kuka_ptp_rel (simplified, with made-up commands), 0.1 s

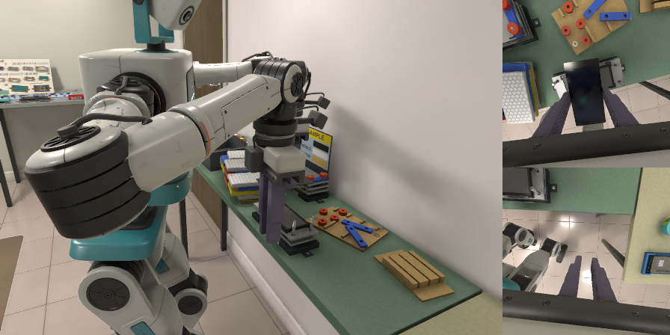R joints 84 85 -69 134 -80 101 35, 299 -335 176, 0 0 -100, 26 -97 0, 20. L joints 95 3 -87 93 95 -93 -77, 381 -59 157, 0 0 -100, 22 -97 0, 64. Torso joints 346. Base. Camera 211 -837 500, 10 92 -37, 100 -9 2

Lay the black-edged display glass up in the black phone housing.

L: PTP_REL {A1 -0.30, A2 0.16, A3 0.13, A4 0.39, A5 -0.69, A6 0.10, A7 -5.78}
L: GRIP(61.7)
